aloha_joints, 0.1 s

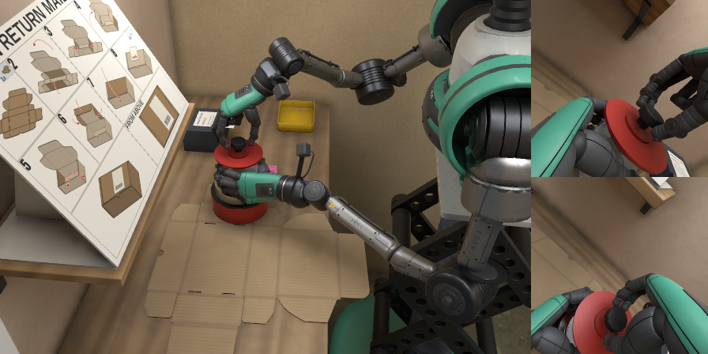R joints 42 17 -42 108 22 -91 32, 499 -18 193, 0 1 -100, 96 29 0, 39, tips 15 20 125, 24 74 126, 6 74 125, -10 40 66, -21 39 60. L joints -1 12 -33 105 -45 -23 135, 498 -17 127, 57 -80 -20, -81 -58 -1, 86, tips 16 4 125, 22 -97 126, 5 -97 126, -12 -96 122, -27 -93 108. Torso joints 319. Base. Camera 238 883 839, 17 -76 -62, -98 -22 0
[-0.021, 0.209, -0.579, 1.840, -0.779, -0.399, 2.360, 0.90, 0.016, 0.004, 0.125, 0.022, -0.097, 0.126, 0.005, -0.097, 0.126, -0.012, -0.096, 0.122, -0.027, -0.093, 0.108, 0.732, 0.305, -0.730, 1.887, 0.390, -1.585, 0.559, 0.41, 0.015, 0.020, 0.125, 0.024, 0.074, 0.126, 0.006, 0.074, 0.125, -0.010, 0.040, 0.066, -0.021, 0.039, 0.060, 0.319, 0.000, 0.000, 0.000]

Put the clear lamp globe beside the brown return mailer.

[-0.022, 0.208, -0.577, 1.832, -0.779, -0.398, 2.361, 0.74, 0.012, -0.010, 0.127, 0.021, -0.087, 0.127, 0.004, -0.092, 0.125, -0.012, -0.093, 0.122, -0.027, -0.093, 0.108, 0.734, 0.305, -0.729, 1.886, 0.392, -1.587, 0.558, 0.39, 0.015, 0.021, 0.125, 0.024, 0.072, 0.126, 0.006, 0.073, 0.125, -0.010, 0.041, 0.066, -0.021, 0.039, 0.060, 0.319, 0.000, 0.000, 0.000]
